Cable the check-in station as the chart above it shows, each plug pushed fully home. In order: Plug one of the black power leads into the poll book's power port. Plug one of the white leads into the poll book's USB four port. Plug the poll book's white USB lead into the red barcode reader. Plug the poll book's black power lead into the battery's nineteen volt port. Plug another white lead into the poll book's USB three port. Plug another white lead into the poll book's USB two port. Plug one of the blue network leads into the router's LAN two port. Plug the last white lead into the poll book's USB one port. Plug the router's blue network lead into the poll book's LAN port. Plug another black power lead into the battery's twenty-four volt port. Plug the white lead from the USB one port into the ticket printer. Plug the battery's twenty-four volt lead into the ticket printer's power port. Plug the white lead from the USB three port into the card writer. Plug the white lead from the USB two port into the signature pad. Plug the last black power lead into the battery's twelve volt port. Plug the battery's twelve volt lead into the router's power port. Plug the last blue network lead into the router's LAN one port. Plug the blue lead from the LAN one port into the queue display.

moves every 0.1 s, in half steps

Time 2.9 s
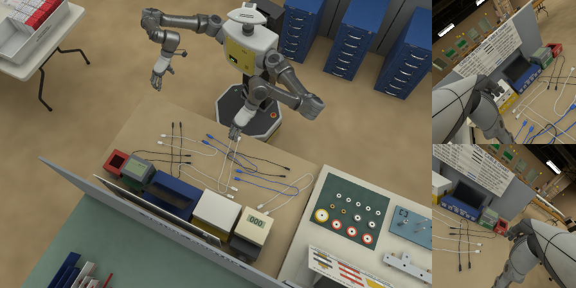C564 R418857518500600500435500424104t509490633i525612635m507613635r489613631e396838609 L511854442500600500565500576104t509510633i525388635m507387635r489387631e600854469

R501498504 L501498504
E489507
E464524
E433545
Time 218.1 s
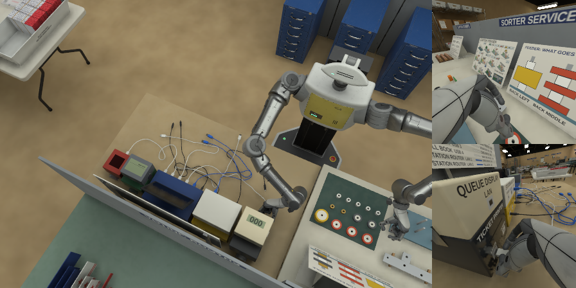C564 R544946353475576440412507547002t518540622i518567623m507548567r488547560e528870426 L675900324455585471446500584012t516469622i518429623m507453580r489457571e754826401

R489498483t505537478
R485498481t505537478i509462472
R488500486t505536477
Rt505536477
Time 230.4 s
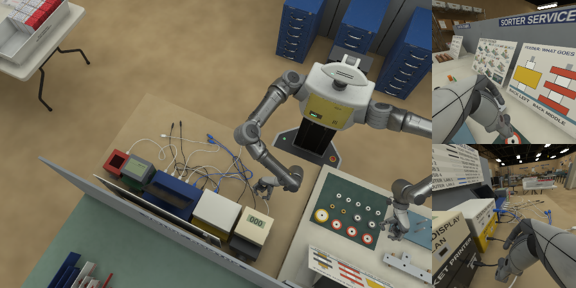C564 R538928381466577446415500553010t517532622i518570623m507547579r490543571e520845431 L675900324455585472447500584012t516469622i518429623m507453580r489457571e754825401

R526470554e524444494
R515480533e516468496
R505492513e508486498
Re504498498
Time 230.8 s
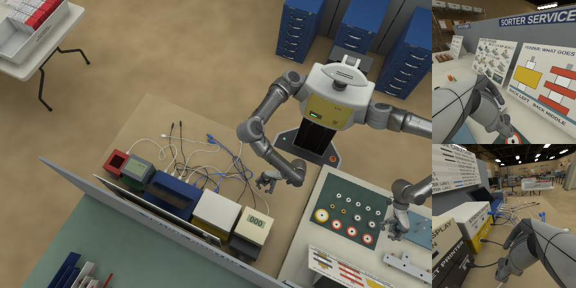C564 R540925386466578447416500554010t517532622i518570623m507547580r489543571e523836431 L675900324455585471446500584012t516469622i518429623m507453580r489457571e754826401

hold
hold
B500495500
B500487500
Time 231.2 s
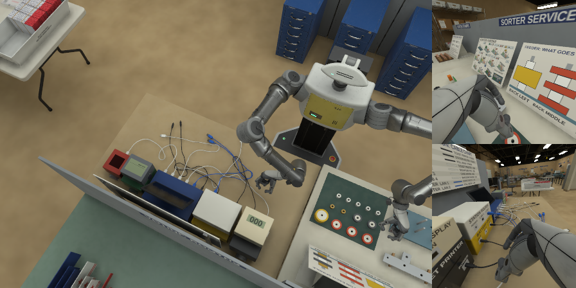C564 R540925387466578447416500554010t517532622i518570623m507547580r489543571e522836431 L674900324455584472446500584012t516469622i518429623m507453580r489457571e753826402

B500476500
B500466500
B500456499
B500449499
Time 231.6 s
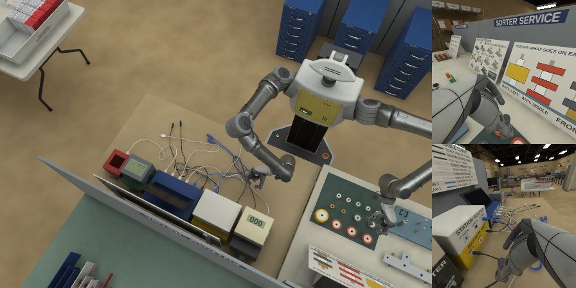C564 R525925394466578447416500554010t517532622i518570623m507547580r489543571e510836438 L659900332455585472447500585012t516469622i518429623m507453580r489457571e741826408

B500442499
B500437499
B500433499
B500432499
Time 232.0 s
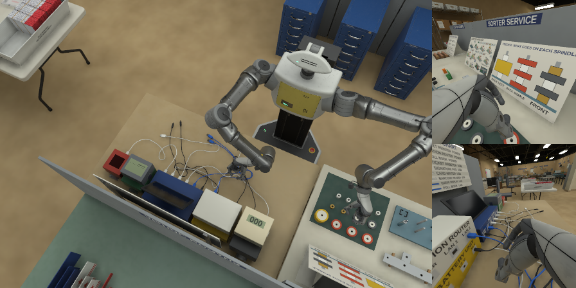C564 R500925407466578447416500554010t517532622i518570623m507547580r489543571e486836450 L635900344455585472447500585012t516469622i518429623m507453580r489457571e717826420

B500432499
B500433499
B500435499
B499440499
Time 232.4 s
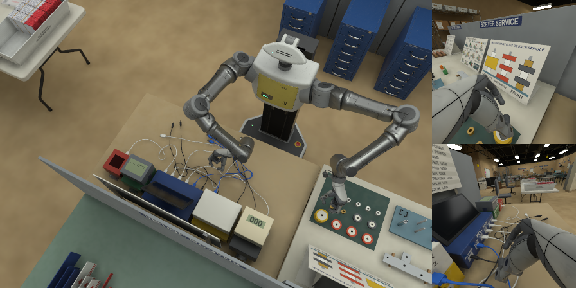C564 R475925421466578448416500555010t517532622i518570623m507547580r489543571e461836464 L609900358455585472447500585012t516469622i518429623m507453580r489457571e692826433

B499447499
B500455500
B500463500
B500473500
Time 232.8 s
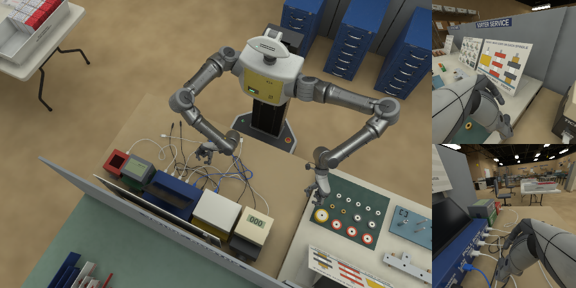C564 R459925430466578447416500555010t517532622i518570623m507547580r489543571e444836473 L593900366455585472447500585012t516469622i518429623m507453580r489457571e674826443

B500483499
hold
hold
hold
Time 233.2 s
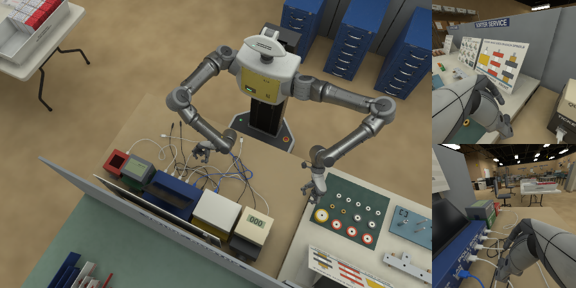C564 R457925431466578448416500555010t517532622i518570623m507547580r489543571e440836476 L591900368455585472447500585012t516469622i518429623m507453580r489457571e670826444

hold
hold
hold
hold
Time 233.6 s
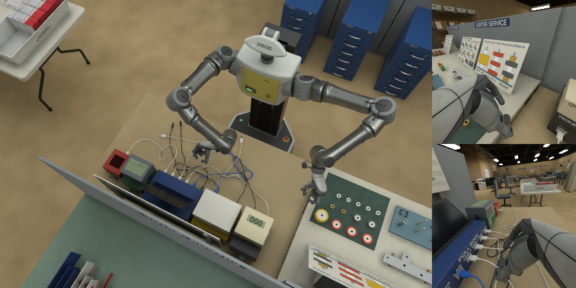C564 R456925431466578448416500555010t517532622i518570623m507547580r489543571e439836476 L590900368455585472447500585012t516469622i518429623m507453580r489457571e670826444

hold
R496496505 L497500506500502500500t500501500
R475490518500494500500 L481508528498516501500
R453482535502488499500 L462518552498532501500
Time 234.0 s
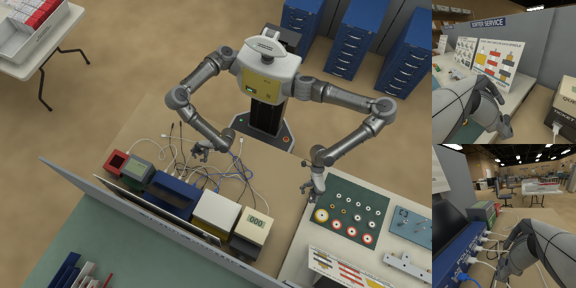C564 R453924433467578447415500552010t517532622i518570623m507547580r489543571e438835478 L588902371452584475454500589012t516469622i518429623m507453580r489457571e670826445

R432474550503484496500 L447526574499546503500
R416468559504480498500 L437532586500556504500
R407464564504478498500 L434536592500562504500
R404462566504476500500 L432536593500564504500
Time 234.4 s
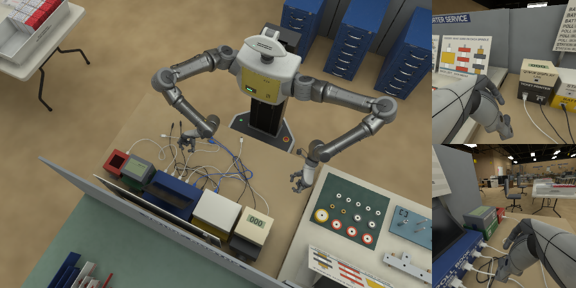C564 R436917445477580444408500538010t517532622i518570623m507547580r489543571e422825497 L574909390445583496494500600013t516470622i518429623m507453580r489457571e672829447

R402462567504476500500e434452643 L429538593500564504500
R401464569506476499500e442458658 L428538593501564506500
R401464569505476497500e452470673 L428538593501564506500e460500447
R402462566504476498500 L426538594503564505500
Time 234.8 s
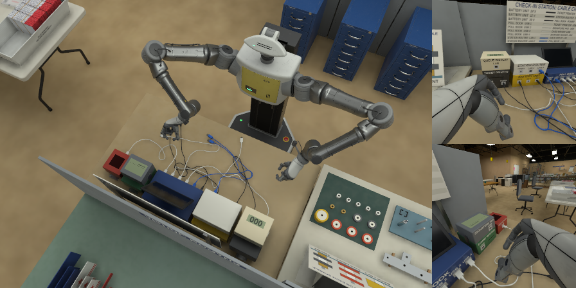C564 R415910459489582444402500520010t517532622i518570623m507547580r489543571e409816531 L559917410447582522539501592013t516470622i518429623m507453580r489457571e667828439

R404462566504478500500 L424540595503562505500
R407466564504478500500e488530681 L425538593503562505500
R416468559504480500500 L424540595504564503500
R424472552503482501500 L423540594504564503500
